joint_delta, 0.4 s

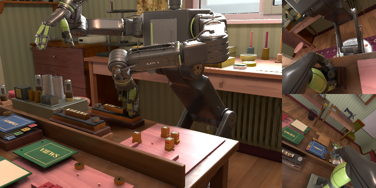R joints 92 28 -65 92 -120 98 -125, 562 -104 289, 0 0 -100, 100 0 0, 96, tips 15 -12 123, 21 106 124, 4 106 125, -13 107 122, -28 104 102. L joints 79 38 -90 87 118 -85 -95, 414 134 51, 1 0 -100, 78 63 1, 30, tips 15 -24 124, 24 -69 126, 6 -69 125, -10 -40 66, -21 -39 60. Torso joints 379. Base. Camera 1055 902 375, -65 -72 -25, -74 67 -3

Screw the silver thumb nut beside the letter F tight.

L499500500501499501500486t500495500i500506499m500509500r500500500l500500500 B500500500
